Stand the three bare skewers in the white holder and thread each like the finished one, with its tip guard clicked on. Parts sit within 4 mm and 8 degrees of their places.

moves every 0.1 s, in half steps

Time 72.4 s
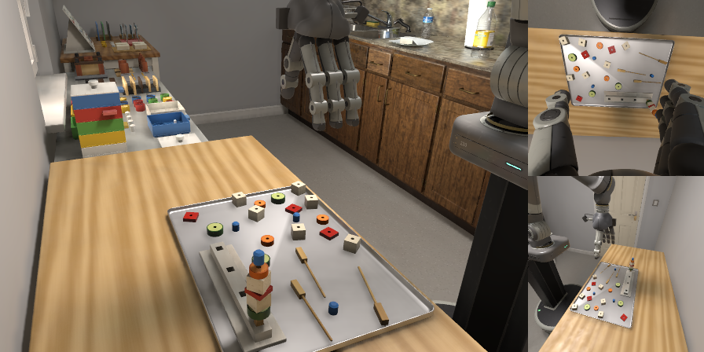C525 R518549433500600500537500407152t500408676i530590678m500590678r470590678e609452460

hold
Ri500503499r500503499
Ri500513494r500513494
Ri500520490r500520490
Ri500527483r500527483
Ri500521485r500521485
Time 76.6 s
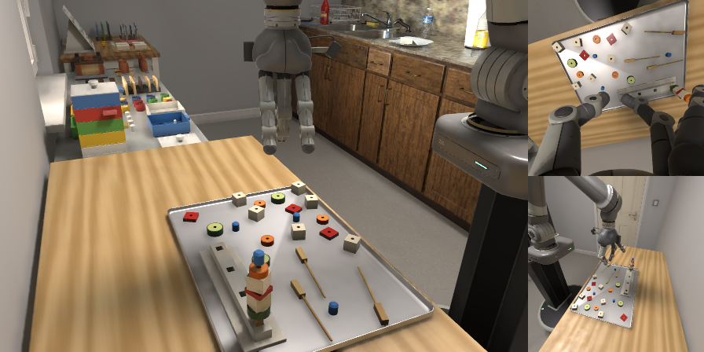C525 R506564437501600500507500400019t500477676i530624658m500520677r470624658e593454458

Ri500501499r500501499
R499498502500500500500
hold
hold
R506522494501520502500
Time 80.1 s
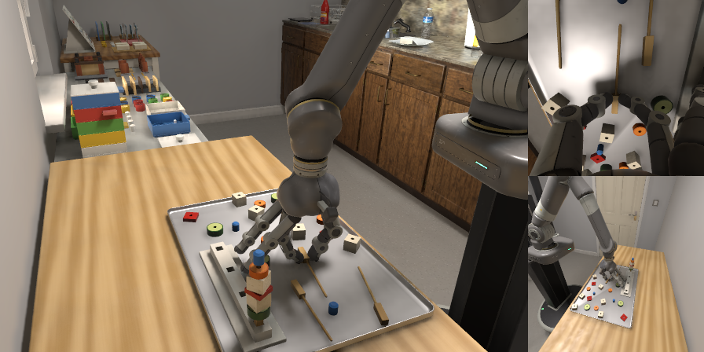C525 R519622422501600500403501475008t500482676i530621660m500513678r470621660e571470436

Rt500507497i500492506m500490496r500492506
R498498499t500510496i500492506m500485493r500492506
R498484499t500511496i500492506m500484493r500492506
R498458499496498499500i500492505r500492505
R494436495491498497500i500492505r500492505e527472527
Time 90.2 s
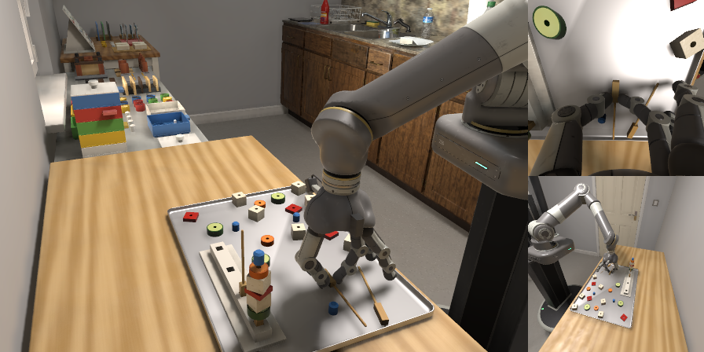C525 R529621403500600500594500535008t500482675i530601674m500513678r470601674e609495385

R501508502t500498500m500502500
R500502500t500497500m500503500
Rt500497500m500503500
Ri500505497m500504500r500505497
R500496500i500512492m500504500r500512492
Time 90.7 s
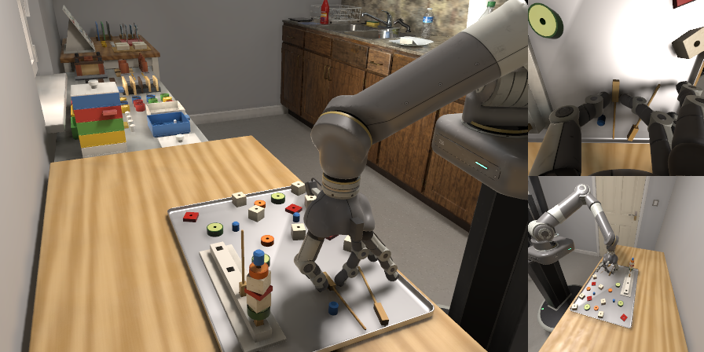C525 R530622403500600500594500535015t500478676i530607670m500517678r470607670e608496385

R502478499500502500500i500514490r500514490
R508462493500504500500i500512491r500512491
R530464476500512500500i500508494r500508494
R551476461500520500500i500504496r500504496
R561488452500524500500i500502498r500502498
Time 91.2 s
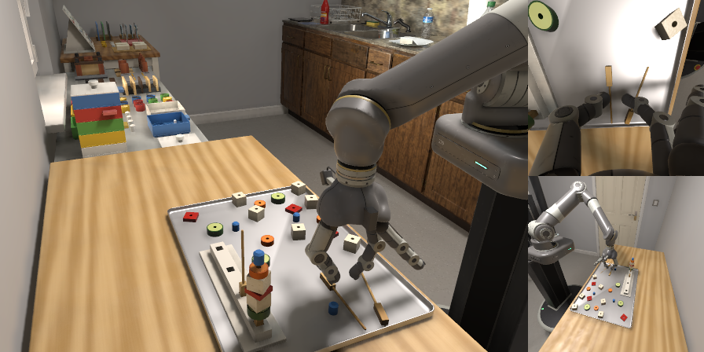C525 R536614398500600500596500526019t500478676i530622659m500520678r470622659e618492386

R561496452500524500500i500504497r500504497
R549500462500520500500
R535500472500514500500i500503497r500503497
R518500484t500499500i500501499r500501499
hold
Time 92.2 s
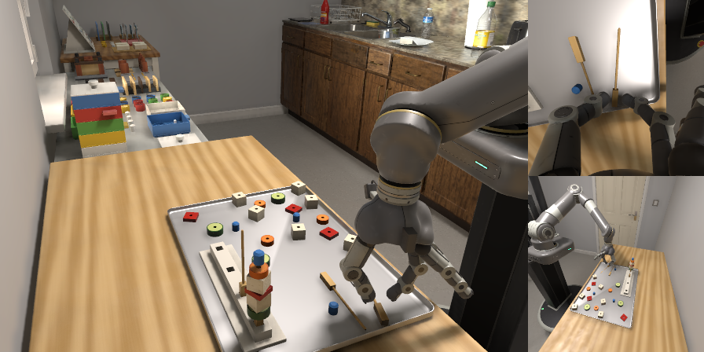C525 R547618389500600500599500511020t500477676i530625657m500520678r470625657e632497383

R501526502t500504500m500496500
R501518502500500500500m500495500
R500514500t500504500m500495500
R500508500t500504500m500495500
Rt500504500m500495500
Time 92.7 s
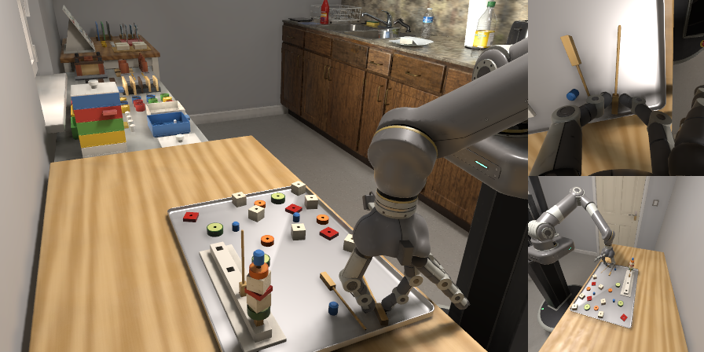C525 R547622389500600500599500510011t500481675i530625657m500515678r470625657e631500381

Rm500495500
Rt500501500i500499501m500497499r500499501
Rt500504498i500494505m500493497r500494505
Rt500505498i500493506m500492496r500493506
R500504500t500506498i500492506m500490496r500492506
R502496499t500509497i500492506m500485494r500492506
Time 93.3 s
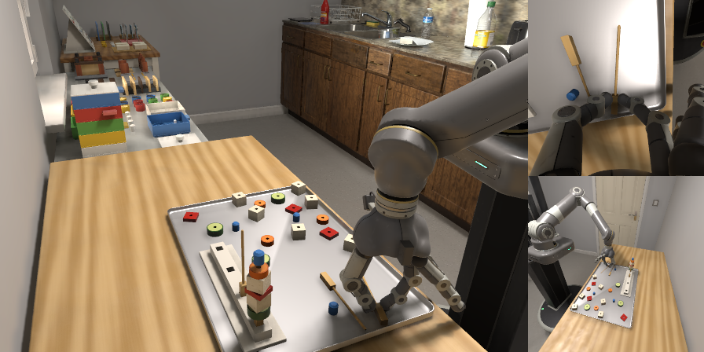C525 R547622389499600500599501510007t500482675i530618662m500513678r470618662e631500381

R502482499t500510496i500492506m500485493r500492506
R500452500t500511496i500492505m500484493r500492505
R501428502i500492505r500492505
R501410502i500492505r500492505
R500400500i500492505r500492505
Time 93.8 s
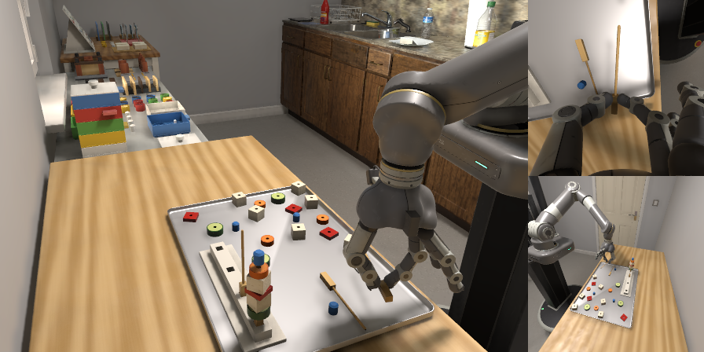C525 R548607389500600500599500510006t500482675i530606670m500512677r470606670e635491387

R500396500i500492505r500492505
R498398501499498498500i500493504r500493504
R490400503497486497500
R479408506490472495500
R468438512484456495500
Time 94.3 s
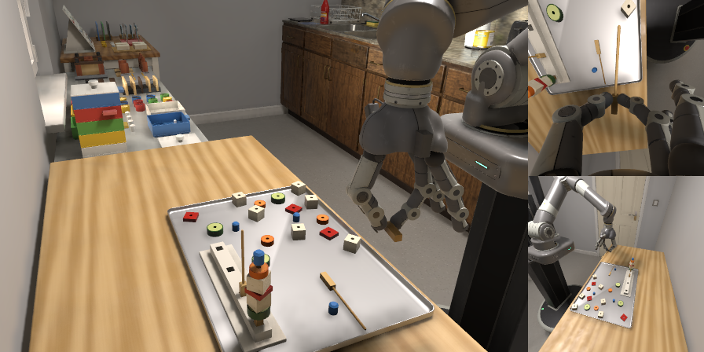C525 R546579389502600496598499521006t500483675i530597676m500512677r470597676e636475401

R459470517477444494500
R457488515474440497500
R459492515473442500500
R462492514471444502500
R462492514472446504500
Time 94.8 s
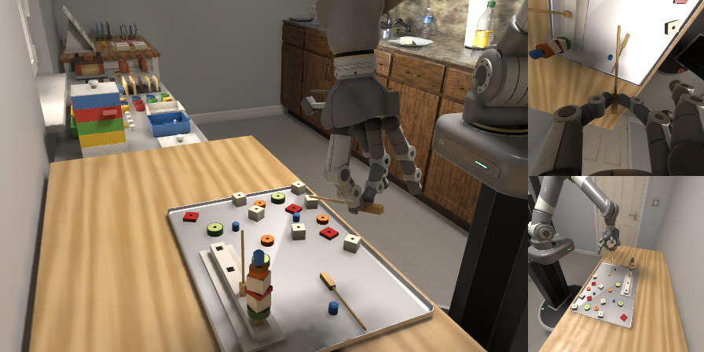C525 R535574393512596475572509569006t500482675i530597676m500512677r470597676e613462419

R462494514471446507500
R462496514469446509500
R461498516468448512500
R459500515465446515500
R459506515464446517500
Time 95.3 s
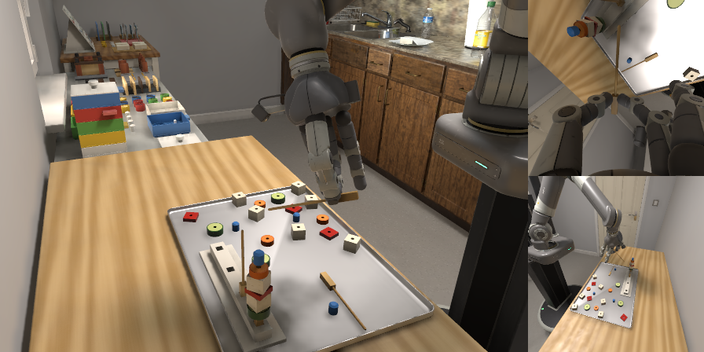C525 R524573397521588456526538589006t500482675i530597676m500512677r470597676e594462428

R457510515461446522500
R457512517460448525500
R457516517460450525500
R457520517458452527500
R457524515457454530500
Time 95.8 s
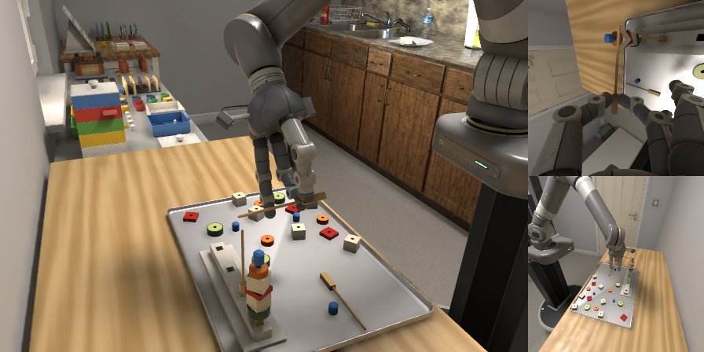C525 R512577400529573438472569567006t500482675i530597676m500512677r470597676e572469435

R459528517456458532500
R459532517456460534500
R459536515454462535500e424560544
R459540515453464537500
R459544515454468539500
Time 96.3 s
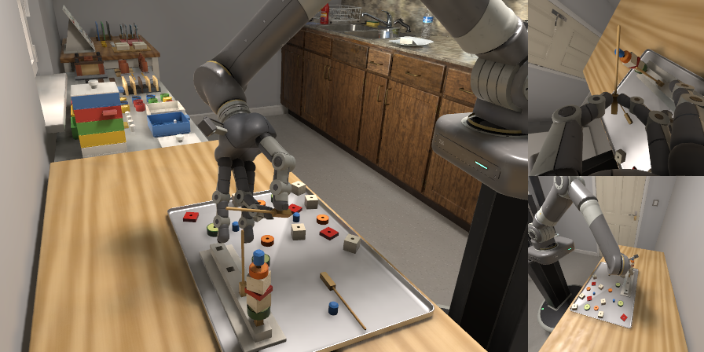C525 R501586404536553423431570516006t500482675i530597676m500512677r470597676e550485448

R459544515454472539500
R459544515452474542500
R459546515451476544500
R459546515451480544500
R459546515451484544500
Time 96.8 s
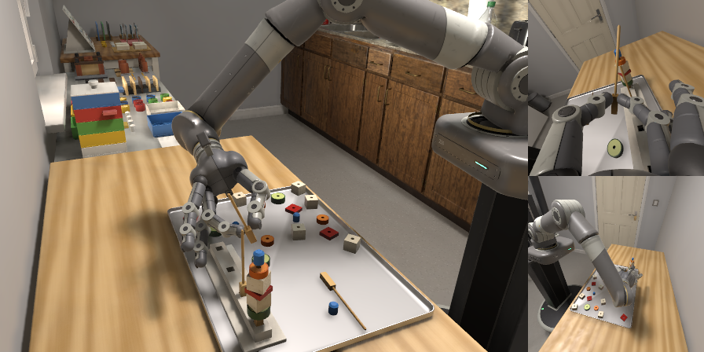C525 R489598408540529413411533470006t500482675i530597676m500512677r470597676e533510467

R464546511456488541500
R473550508468492531500
R485542505481496519500m500485494
R494522502492500507500
hold
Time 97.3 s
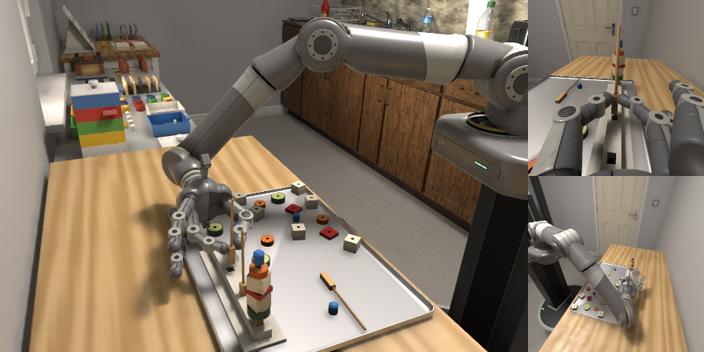C525 R482608410542515410409501458006t500483675i530597676m500512677r470597676e528533476

hold
hold
R500508500
R500516500
R500518500
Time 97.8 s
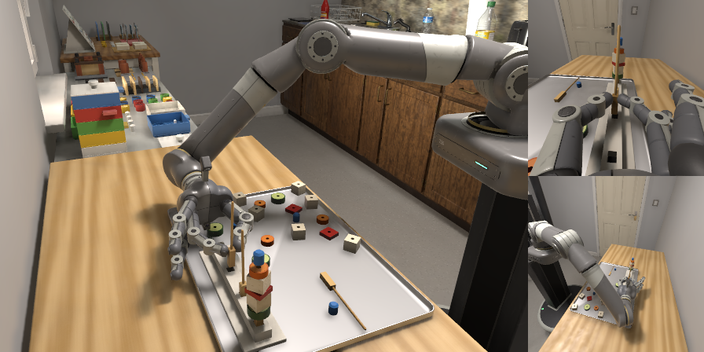C525 R482610410541515410409501458006t500483675i530597676m500512678r470597676e528534476

R500512500e498510492
R500508500501500502500
R499510498
R500510500
R500508500
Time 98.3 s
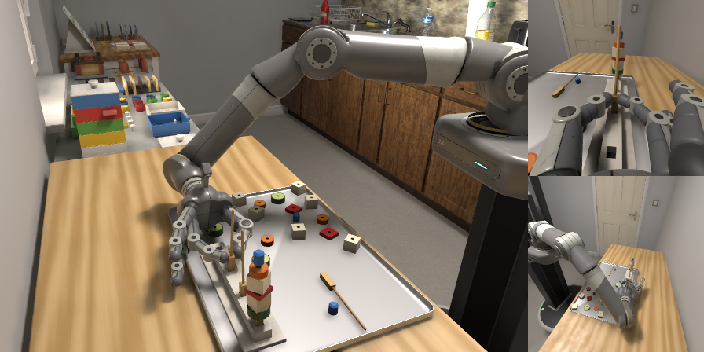C525 R482613410541516410409500458006t500483675i530597676m500512678r470597676e527536475

R501506502505500503500
R501506502512500505500
R499506504514500504500
R499508504512500505500t500508497m500488496
R499508502512500505500t500503499m500496499
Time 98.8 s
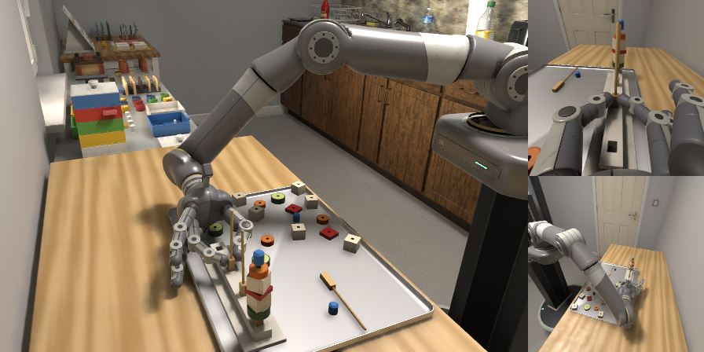C525 R482615411540525412409501459006t500483675i530597676m500513678r470597676e528532474

R499506502512500505500t500499500m500501500
R500504500t500497500m500502499
Rt500496500m500503499
Rt500495500m500503500
Rt500497500i500502499m500504500r500502499
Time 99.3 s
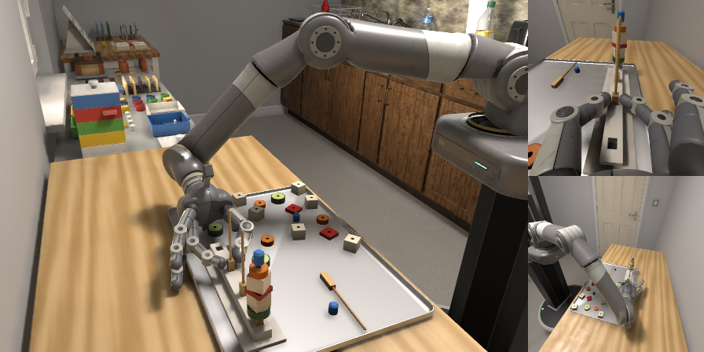C525 R482616411540530413409501459014t500479675i530597676m500516678r470597676e528530472

Rt500499500i500514492m500504500r500514492
R494490514i500520487m500503500r500520487
R486478538i500520486r500520487
R487456552505500503500t500499500i500514489r500514489
R494434554512500505500i500509493r500509493
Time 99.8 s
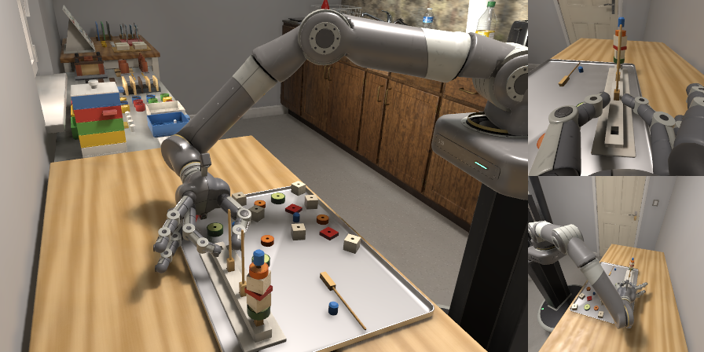C525 R480611418539532414409501459019t500478675i530619661m500520678r470619662e529526476

R511426534519500509500
R530434508526500509500i500503498r500503498e539380465
R540436488528500510500
R544436480529498512500
R548434479531498511500r500502498e573386438
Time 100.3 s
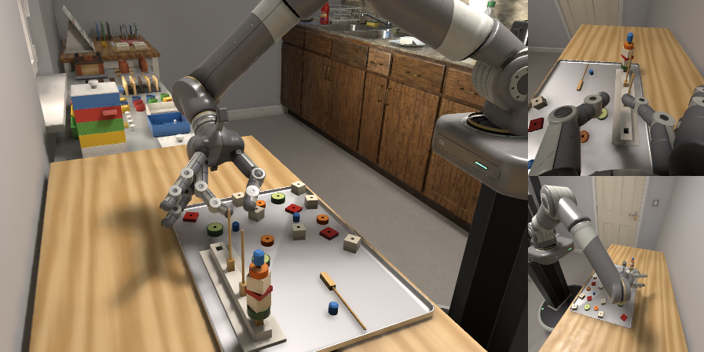C525 R487593420534554423408502460020t500477675i530625657m500520678r470623659e541494468

R552432478533500513500r500502498e586390432
R556434472536500514500
R562440470540500515500
R572454468545500518500r500503497
R581468463550500520500e627422471
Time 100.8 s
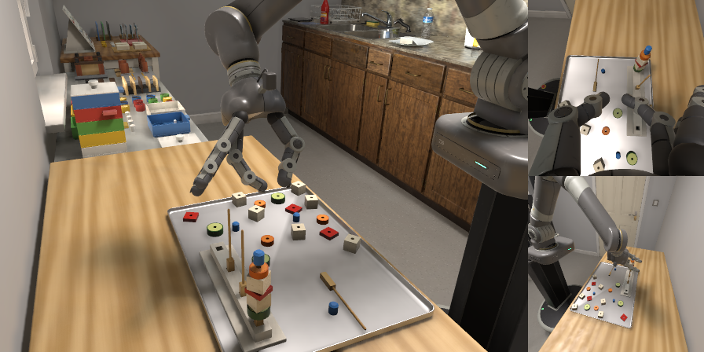C525 R504577414523582448407502463020t500477675i530625657m500520678r470622659e571466452

R581488463550500520500e612440491
R575506464550500520500e590460493
R570526464548500521500
R569548464544500520500
R556570470534500515500
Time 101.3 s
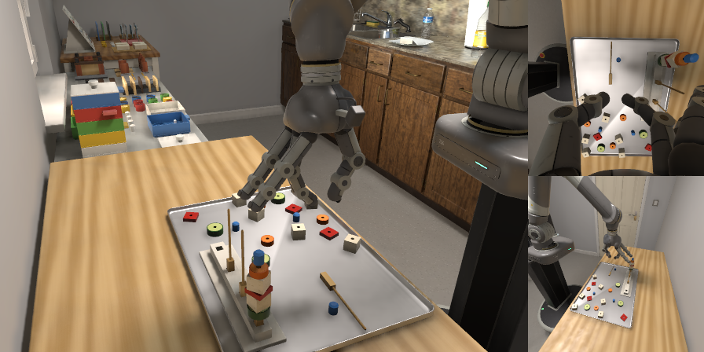C525 R525582405504599490406500465020t500477675i530625657m500520678r470622659e594455447

R533588484521500508500
R513598494510500505500
R504598499
R502590499500500500500
R500574500
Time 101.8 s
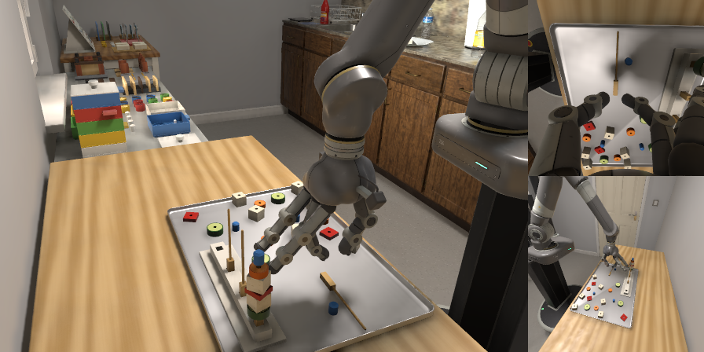C525 R529607403500600501406500465020t500477675i530625657m500520678r470622659e585463434

R500548500
R501520502
hold
hold
hold
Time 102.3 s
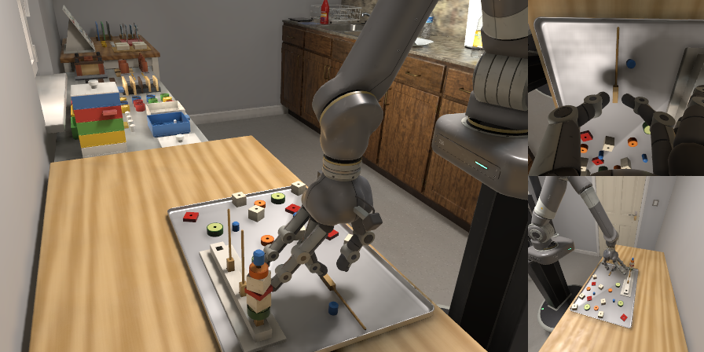C525 R529614403500600500406500465020t500477675i530625657m500520678r470622659e581466432

R501518498
R503534495
R503534495
R501526498500498500500t500503500m500496500r500502498
R502518499t500504500
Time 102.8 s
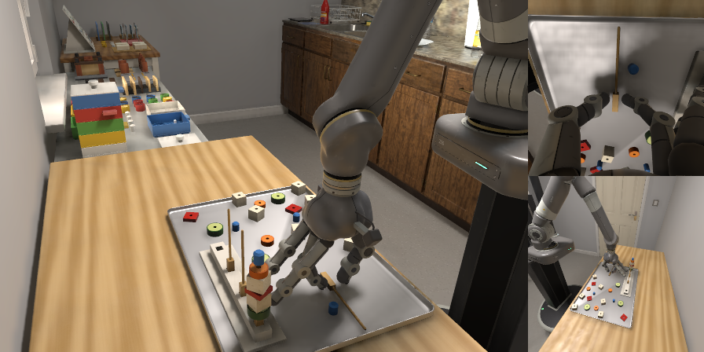C525 R530621402500600500406500465019t500477675i530625657m500519678r470622659e577469429

R500514500m500496500
R500508500t500504500m500496500r500503497
Rm500496500
Rt500504500m500496500
Rm500495500
Rt500501500m500497499r500503497
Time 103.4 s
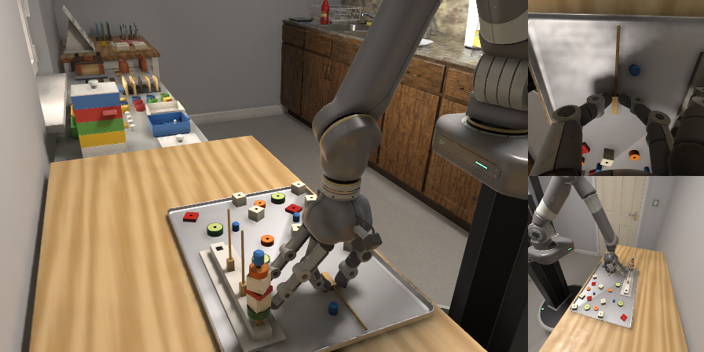C525 R530622402500600500406500465009t500481676i530625657m500513678r470621660e577470428

Rt500504498i500497503m500493497r500500499
R500506500t500506497i500492507m500490495r500496503
R500498500t500510496i500491508m500486493r500495504
R500484500i500491507m500486493r500495504
R501456502t500511496i500492506m500486494r500497502
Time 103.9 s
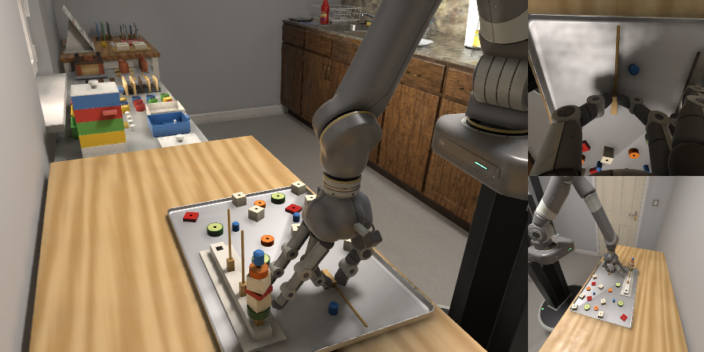C525 R530619402500600500406500465006t500482675i530614666m500511677r470611668e577469429

R500432500i500493505r500497502
R500414500i500493504
R500404500i500496503r500497502
R500400500i500496503r500497502
R498402501
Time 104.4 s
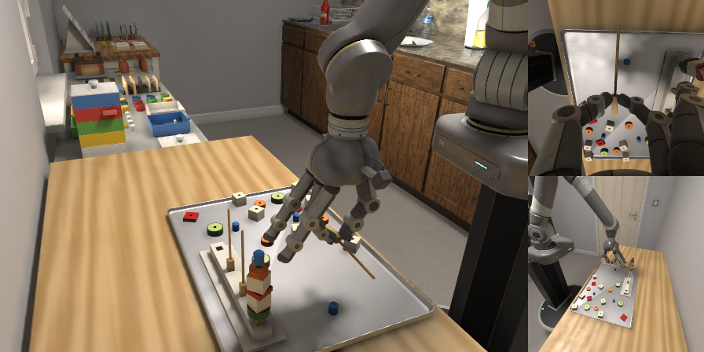C525 R530594402499600500407499465006t500482675i530606671m500512677r470607671e591459439

R489404505494500495500i500501499r500498501
R478410511487500491500
R457430524473500485500
R439456531461498481500i500503498r500497501
R427474535453498477500
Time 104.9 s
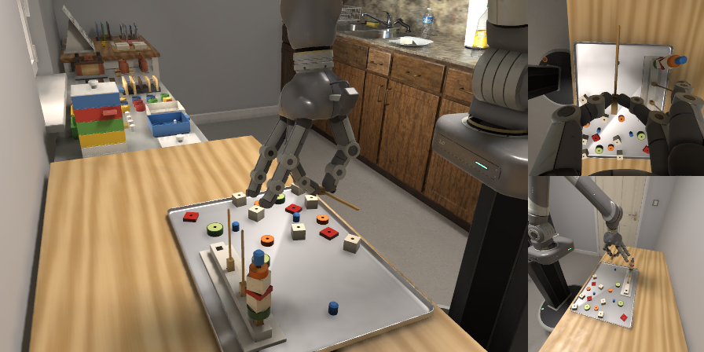C525 R519575407511597476407502463006t500482675i530604673m500512677r470604672e593455450

R423488536449498476500r500496502
R421500537447498479500r500494503e394548522
R424514538447498478500
R427528535449500478500
R431542534452500481500r500497501
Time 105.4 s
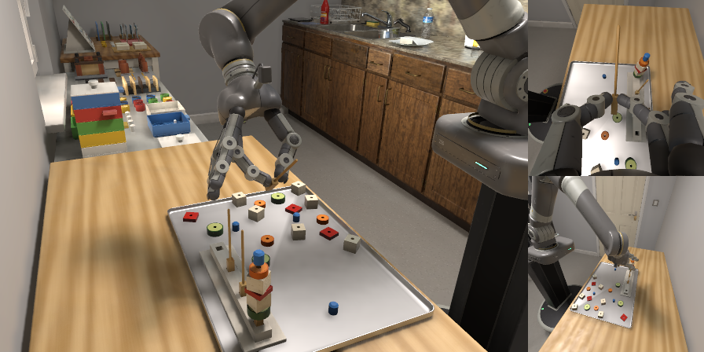C525 R499577415530571436408503460006t500482675i530604673m500512677r470597675e564470459

R439554531457500484500
R446562527462502485500
R451564524464502484500
R453562523464502486500
R456560522467502489500
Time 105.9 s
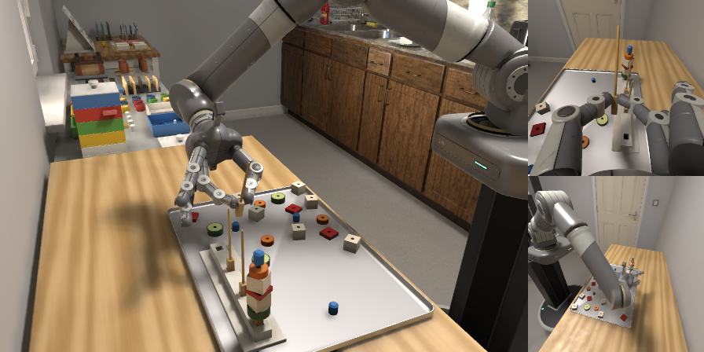C525 R485592422539540417409502459006t500482675i530604673m500512677r470595676e538501474

R462556518472500490500
R463552516474500489500
R465552515476502489500
R474554512481502491500
R485546507488502495500
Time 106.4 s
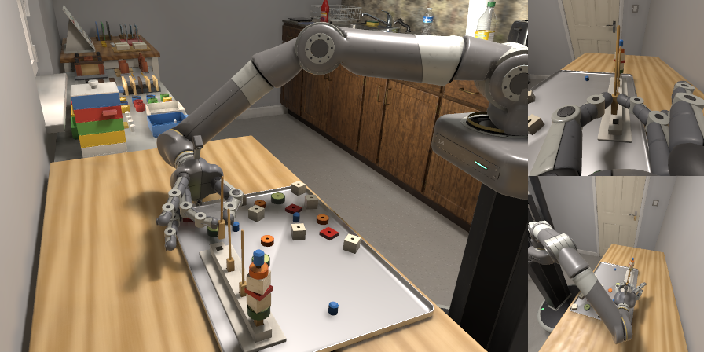C525 R476607426542517411409501458006t500482675i530604673m500512677r470595676e528536484

R494524502
R498506501498502501500
hold
hold
R500508500
